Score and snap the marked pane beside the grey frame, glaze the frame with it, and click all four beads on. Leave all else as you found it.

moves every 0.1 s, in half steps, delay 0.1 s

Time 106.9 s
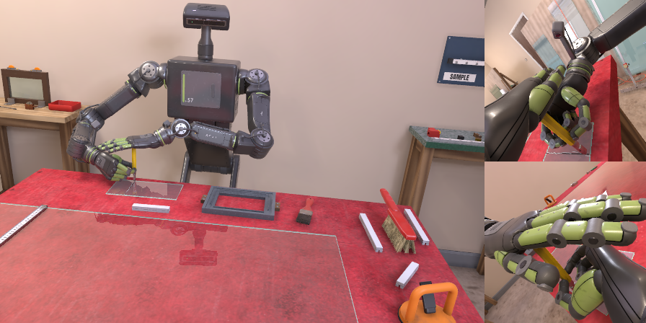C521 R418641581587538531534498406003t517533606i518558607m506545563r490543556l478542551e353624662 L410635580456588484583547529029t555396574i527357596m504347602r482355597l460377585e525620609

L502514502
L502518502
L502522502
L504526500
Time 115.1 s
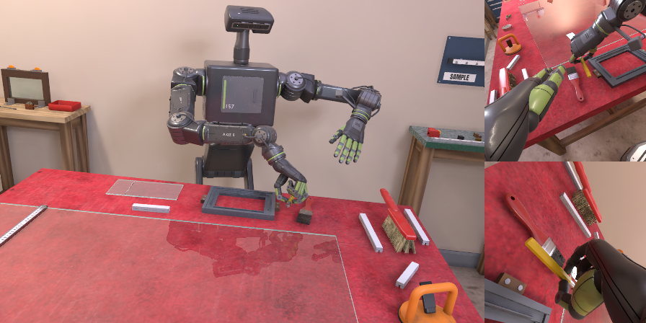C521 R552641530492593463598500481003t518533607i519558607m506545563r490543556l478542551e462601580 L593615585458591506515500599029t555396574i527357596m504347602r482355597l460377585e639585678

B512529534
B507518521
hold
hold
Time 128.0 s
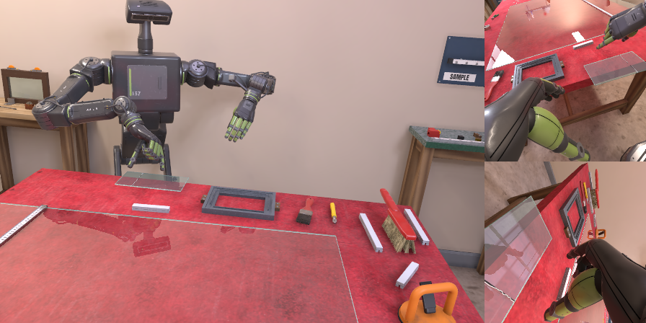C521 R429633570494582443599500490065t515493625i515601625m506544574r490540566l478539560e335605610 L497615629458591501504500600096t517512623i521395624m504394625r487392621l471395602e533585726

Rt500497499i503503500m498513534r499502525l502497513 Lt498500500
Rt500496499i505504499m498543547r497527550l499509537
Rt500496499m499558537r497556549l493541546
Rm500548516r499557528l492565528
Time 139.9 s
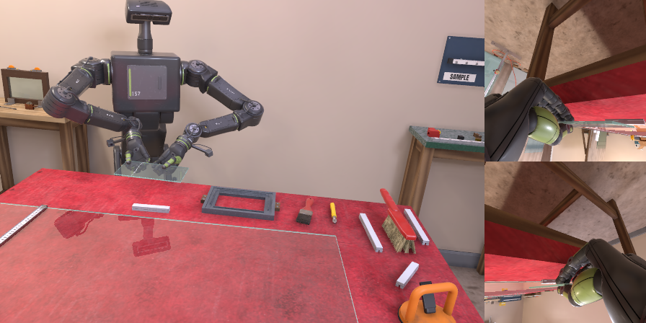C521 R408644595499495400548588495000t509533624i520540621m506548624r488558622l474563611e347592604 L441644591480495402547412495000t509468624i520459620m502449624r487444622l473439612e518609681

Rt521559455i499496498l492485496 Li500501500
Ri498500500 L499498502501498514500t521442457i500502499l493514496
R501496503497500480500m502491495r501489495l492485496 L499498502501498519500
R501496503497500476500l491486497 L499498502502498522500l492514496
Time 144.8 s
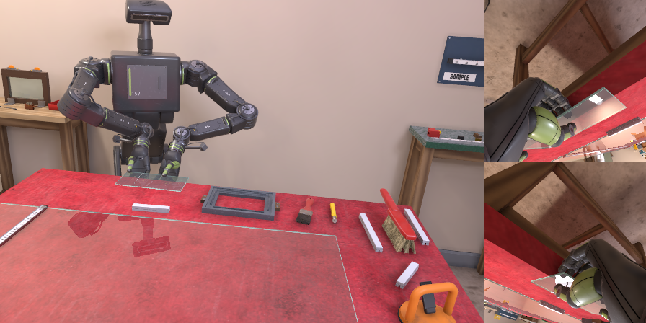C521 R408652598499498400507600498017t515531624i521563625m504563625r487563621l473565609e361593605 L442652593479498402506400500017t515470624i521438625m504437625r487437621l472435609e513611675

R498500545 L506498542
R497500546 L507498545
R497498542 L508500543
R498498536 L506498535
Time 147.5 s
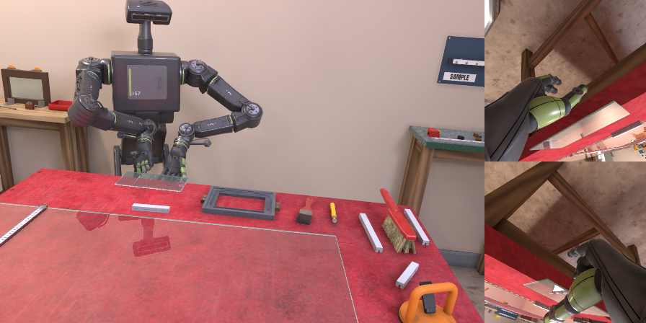C521 R408653610500498400506600498072t515488623i515605624m506543574r490540567l478539560e367599608 L444653606479498402506400501039t569423596i526368608m504369621r484385619l463405606e518612683

Lt493484485i501492492m500488489l499484488
Lt494495497i501494494m500494494r499493493l500492493
R499496502t501505501i500496501 L499494502t496498501r500497497l500495494
R499480502t501515504i500486504m500500499r500501498l501500499 L499478502
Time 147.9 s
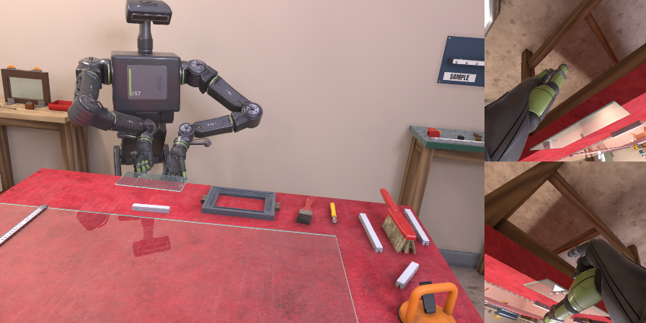C521 R408653610500498400506600498070t515489623i515604624m506543574r490540567l478539559e367599608 L445653606479498402506400500030t558397575i527357597m504347603r482355598l460378587e518612683

R497460501t500503501i500497501m500501500r500500499l501500500 L498458499t498499500
R497438501t500499500m500500501e504454489 L498438499t495498500
R497430501m500500501r500500501e514430487 L499430502502498501500
R503452499504504493500e507450492 L503444504504490509500t498499500
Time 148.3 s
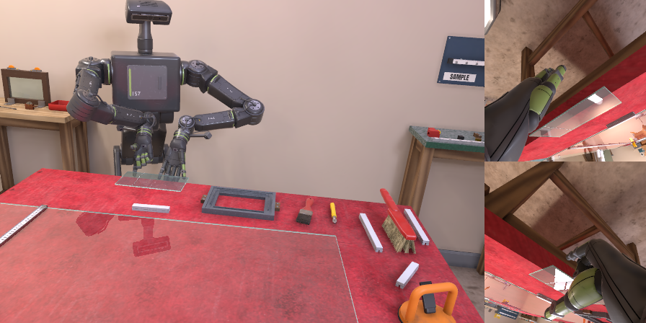C521 R408641610500498400506600498064t515493625i515599626m506544575r490540566l479539559e368590606 L445641606480499402506400500029t553395575i527357597m504347602r482355598l461379588e520606681

R507484499508508486500 L506462506511480517500t501500500
R513498498513510480500 L509468509518468529500
R516498495516512475500 L512464511522460535500t502500500
R516498495516514472500 L515466510523456538500
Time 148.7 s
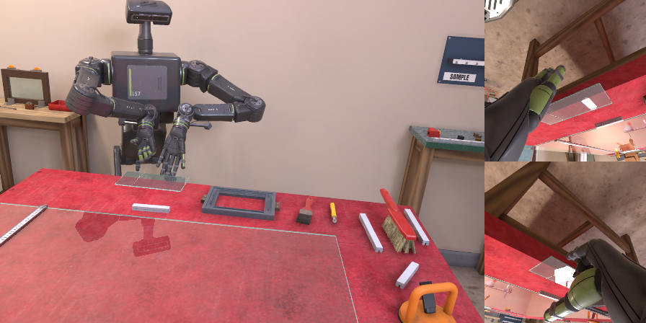C521 R411639610493508401521598506064t515492624i515599626m506544575r490540566l479539559e365589605 L448634607501510400526404491029t555396575i527357597m504347602r482355598l461379588e520604679

R516498495516516472500 L515470510523456538500t501500500
R518496496517516470500 L517476510521456537500
R518496496517514470500 L519478511519456536500t500499500
R516496495516514472500 L517480510519454536500l499498497
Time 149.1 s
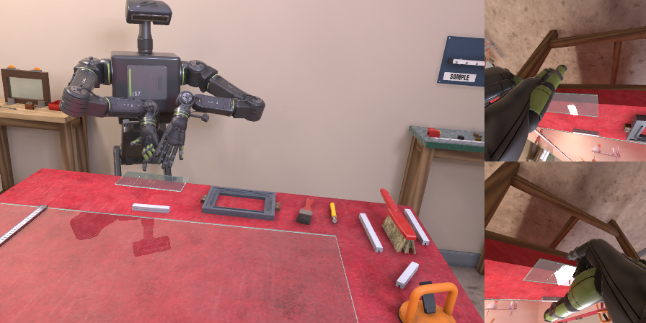C521 R415640609485522404543589513064t515492624i515599626m506544575r490540566l479539559e360591605 L453629610527530409555417489029t556396575i527357597m504347602r482355598l461380589e519603677

R516496495517516473500 L517480510519452536500
R516498495517516473500 L517480510518452537500l499497497
R519498495516516472500 L517480510516452537500r497499498
R519496495516516472500l499500501 L519482511516452537500
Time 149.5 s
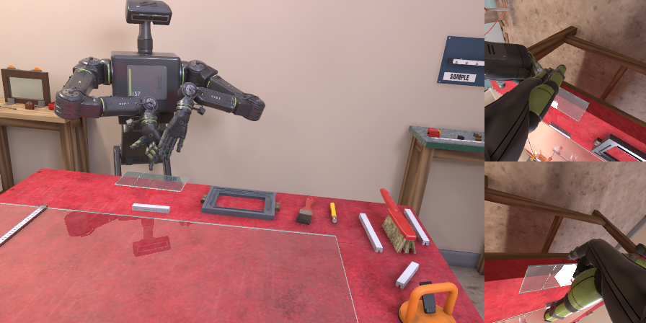C521 R418640607480537409563576517064t515492624i515599626m506544575r490540566l479539559e355594605 L459626612545553428577436502030t556396574i527357597m504347602r484358601l460378586e519602676

R517496494515516474500 L520482509515452536500t499500500m500499499r497497496l500498498
R516496495515516474500 L523482508513450535500m500499498r499498498l500499499
R516496495515518474500 L525484509513450535500r500499500l500499499
R516496495516518472500 L526484510513450535500
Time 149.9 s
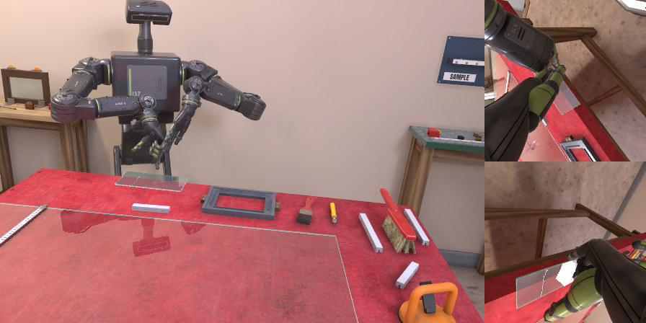C521 R422640606478551417579559515064t515492624i515600626m506544575r490540566l478539560e351597605 L464624615550573453586457527029t555396574i527357597m505347602r481354596l460376584e520602678

R517496494516516472500e482512504 L529484509511448534500r501501501
R516496493515516474500l501500500e480512503 L531486510509448533500
R515496494514516471500e483516506 L533486511508450534500
R514496496514516471500 L533486511508450534500
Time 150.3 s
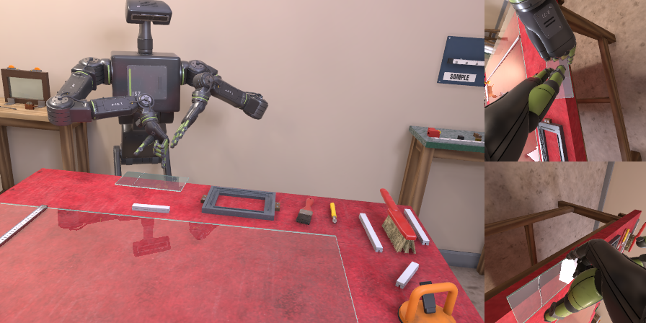C521 R426640605479562425590542510064t515492624i515600626m506544575r490540566l479539560e348600606 L470622617544586476581474552029t555396574i527357597m505347602r482355598l460376584e522602682

R515494494514516471500 L533486514507448533500
R515496494516518472500 L535486515506448535500
R515498494516518472500 L540486515506450535500
R515498494513516473500 L541486516505452537500
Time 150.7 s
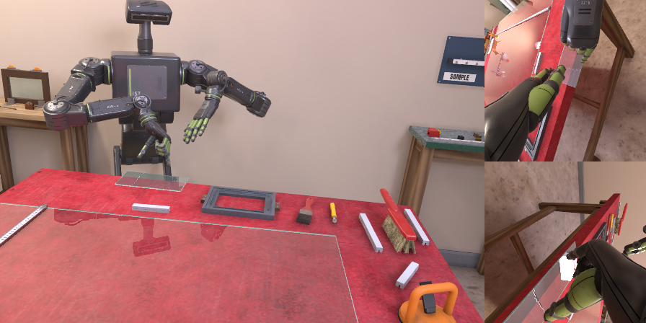C521 R430640603486575435598518500064t515492624i515600626m506544575r490540566l479539560e343606608 L479619621521598496557491582029t555396574i527357597m505347602r482355597l460376584e527602694

R515496494513516473500 L540486518505454540500
R512496495511514476500 L542488519504454541500
R508498498508510482500 L546488521506456542500
R503498499 L547488522507460545500
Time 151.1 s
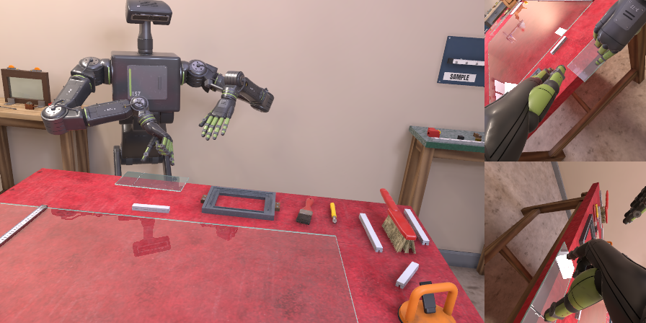C521 R433640602492581442600503491064t515492624i515600626m506544575r490540566l479539560e341609610 L486617624494600502531500595029t555396574i527357597m505347602r482355597l460376584e530600705

L546490521506464547500t500499500
L538492519505472540500
L526494515504480530500
L512496507502490517500
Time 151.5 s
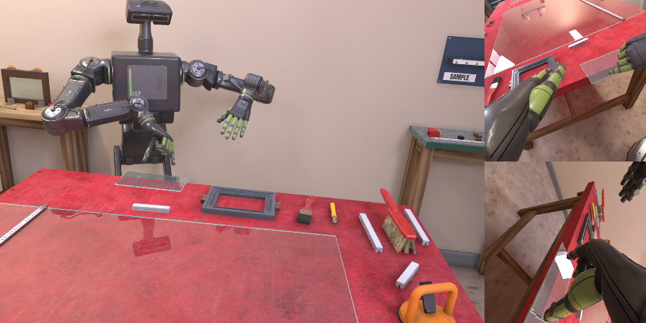C521 R433640602494582443599500490064t515492624i515600626m506544575r490540566l479539560e341610611 L495615629460591502506500600029t556396574i527357597m505347602r482355597l460376584e532593723

Lt501501500
hold
Lt500500501
hold
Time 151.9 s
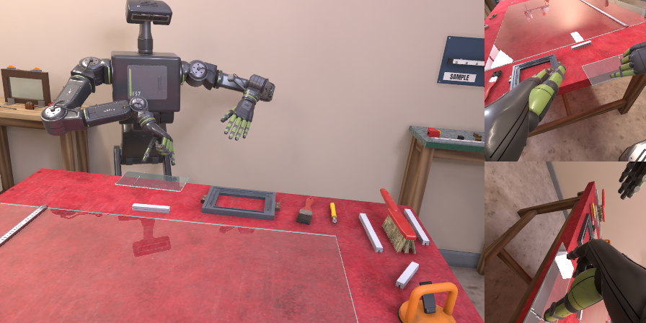C521 R433640602494582443599501490064t515492624i515600626m506544575r490540566l479539560e341610611 L496615629457590502505500600029t556396574i527357597m505347602r482355597l460376584e532592724

hold
L496498503
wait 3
R497508501501500498500
R497520501
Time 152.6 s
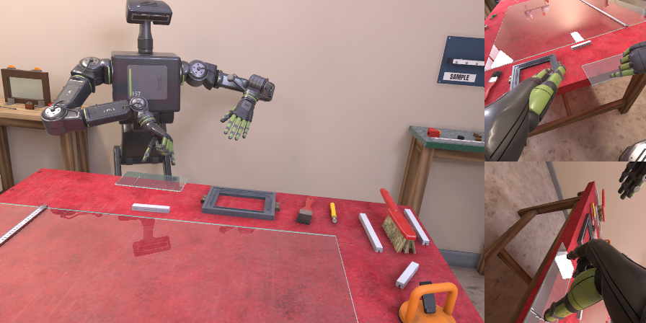C521 R433640602494582443599501490064t515492624i515600626m506544575r490540566l479539560e341610611 L496615629457590502505500600029t555396575i527357597m505347602r482355597l460376584e532592724

R497530501
R499536502
R498538499
R497534496
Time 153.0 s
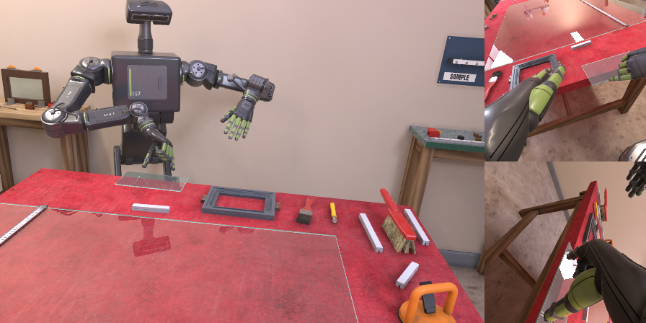C521 R433648602494582443599500490064t515492624i515600626m506544575r490540566l479539560e339615613 L496615629457590502505500600029t555396575i527357597m505347602r482355597l460376584e532592724

R497520489e493502501
R496504482e493492496 Le502494501
R497496476e493490496
R497498473e492492498
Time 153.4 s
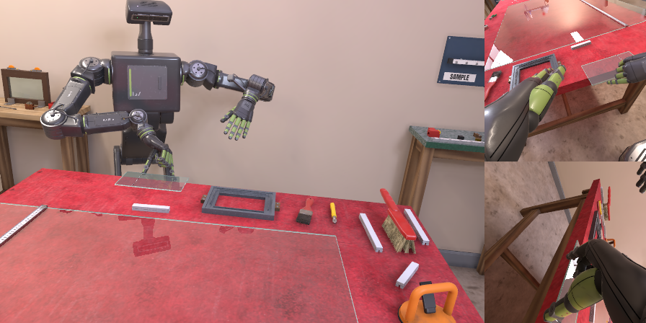C521 R433651599494582443599500490065t516492624i515600626m506544575r490540566l479539560e338614613 L495615629457590502505500600029t555396575i527357597m505347602r482355597l460376584e532591724

R496498475t499501500e493492496
R494498474t498501500e493492496
R496496475i499502499e493492496
R496494475e495492497
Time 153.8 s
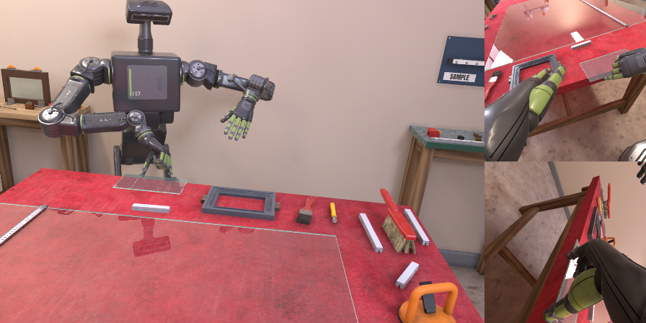C521 R432652594494582443599500490064t515493624i515600626m506544575r490540566l479539560e336613613 L496615629457590502505500600029t555396575i527357597m505347602r482355597l460376584e532591724

R496494475e496490495
R497494473i499504498
R496496470
R494500462i500506498
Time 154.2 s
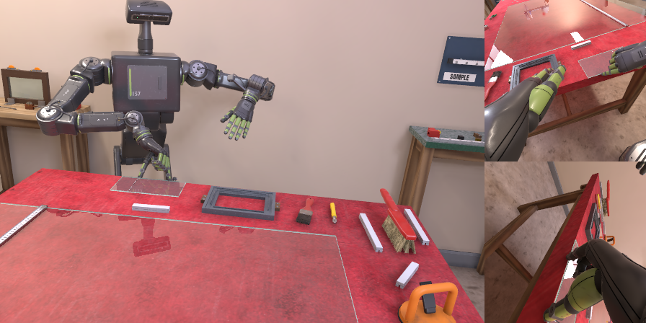C521 R432650589494582444599500490065t519491624i515598626m506544575r490540566l479539560e336611612 L496615629457590502505500600029t555396575i527357597m505347602r482355597l460376584e532591724

R490504456t493503501
R491506458t494504501i500506498
R496490479i501504498
R497472496t500503501i501500500
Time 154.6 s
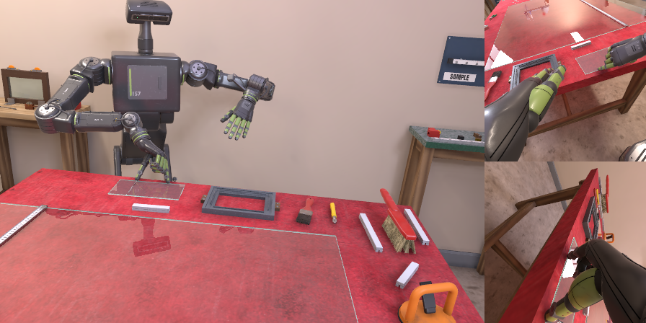C521 R431650581494582443599500489065t514493624i514602625m506544575r490540566l479539560e335609611 L495615629457590502505500600029t555396575i527357597m505347602r482355597l460376584e532592724

R498446503t501512503i500488503m500500497r500500498l500500498
R499430502t502521503i501479503r500500497l500500497
R497432496t501496499i500505499m500500501r499500500l500499500
R497442494i500512497m500500502r500500501l500500501
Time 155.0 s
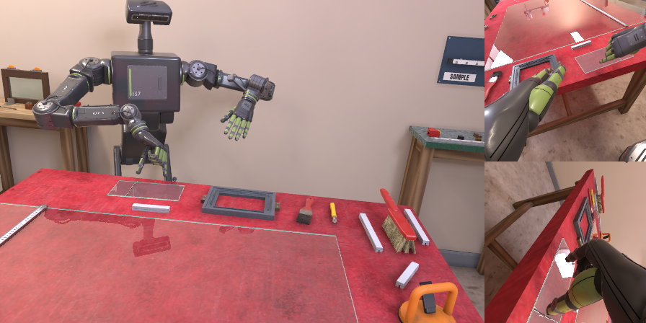C521 R431640581494582443599500490048t514504627i515589628m506544572r490540565l479539558e335604609 L496615629457590502505500600029t555396575i527357597m505347602r482355597l460376584e532591724

R497466496r500500502l500500502
hold
hold
B500501500
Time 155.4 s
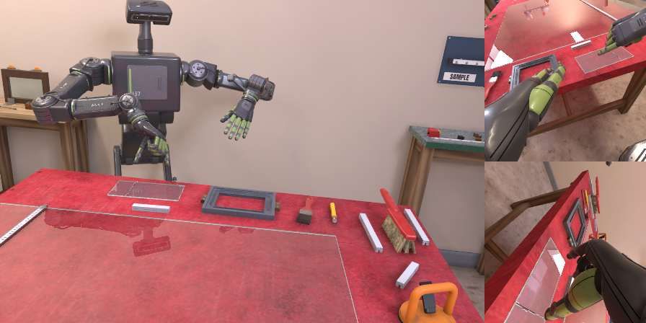C521 R431633580494582443599500490064t515493625i515601625m506544574r490540566l479539560e335600608 L496615629457590502505500600029t555396575i527357597m505347602r482355597l460376584e532591724

B502504500
B507509500
B512516499
R503500499 B516523499
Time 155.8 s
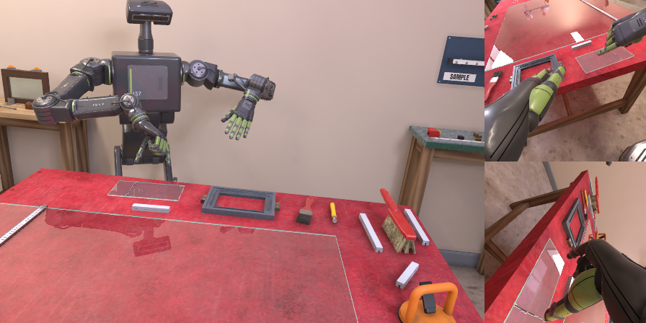C521 R433632579495582443599499490065t515493624i515601625m506544574r490540566l479539560e340600606 L498615628458591502505500600029t555396575i527357597m505347602r482355597l460376584e536591723

B520530499
B525535499
B528540499
B531545499
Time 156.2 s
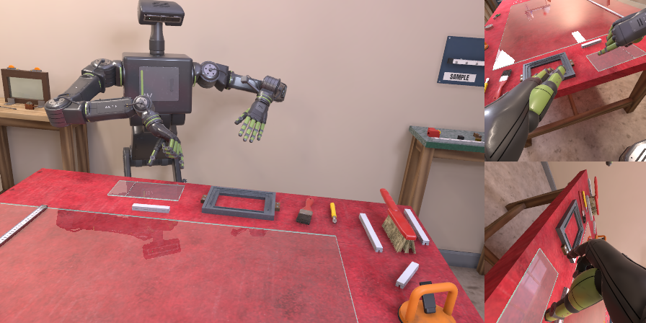C521 R449632574494582443599500490065t515493624i515601625m506544574r490540566l479539560e356600601 L514615623458591502505500600029t555396575i527357597m505347602r482355597l460376584e554591717

B534549498
B537552498
B538555498
B540557499
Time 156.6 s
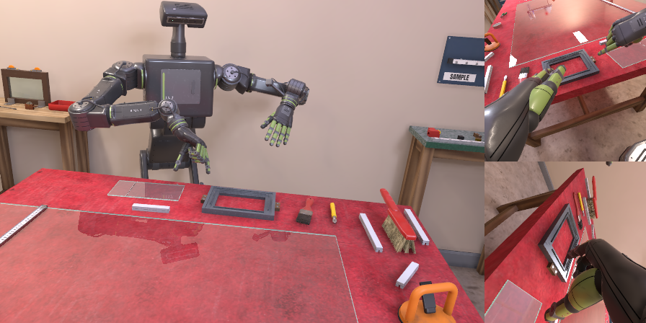C521 R474633566494582443599500489065t515493624i515601625m506544574r490540566l479539560e382600593 L539615614458590502506500600029t555396575i527357597m505347602r482355597l460376584e580591708

B541558498
B540558498
B539557498
B539556499
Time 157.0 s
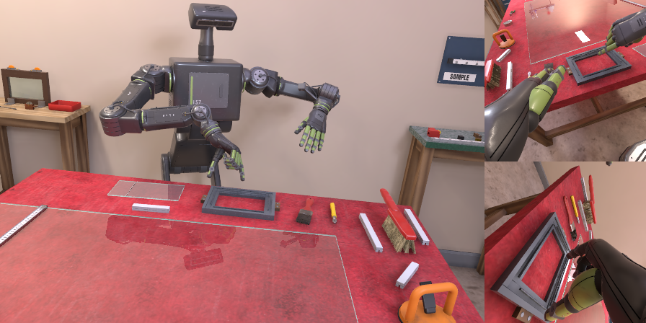C521 R503633556494582443599500488065t515493624i515601625m506544574r490540566l479539560e411600584 L568615604457590503506500600029t555396575i527357597m505347602r482355597l460376584e609591698

B538554499
B536551498
B533547498
B530542498
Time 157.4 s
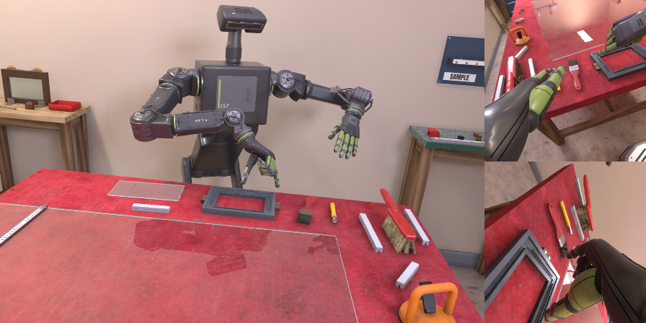C521 R529633547493582443599500488065t515493624i515601625m506544574r490540566l479539560e436600576 L595615595457590503507500600029t555396575i527357597m505347602r482355597l460376584e635591688

B526538499
B522533499
B518526499
B514520499
